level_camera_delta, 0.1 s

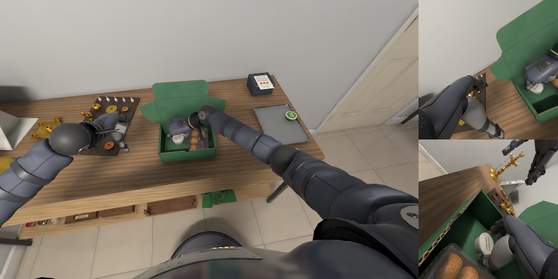R -145 637 453, -20 96 22, -98 -17 -11, 31, tips 16 14 125, 15 75 125, 6 45 63, -10 43 56, -22 42 51. L -290 482 360, 10 98 19, 17 17 -97, 96, tips 15 12 123, 21 -104 125, 4 -107 125, -12 -107 122, -28 -104 102. Base. Head -10 55. Camera 1462, 0 82 57, 100 0 0

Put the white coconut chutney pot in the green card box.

R500500500500500500505t500496500i500504500m500500500r500499500l500500500 L500500500500500500500t500499501i500499499m500500500r500500500l500500500 B500500500
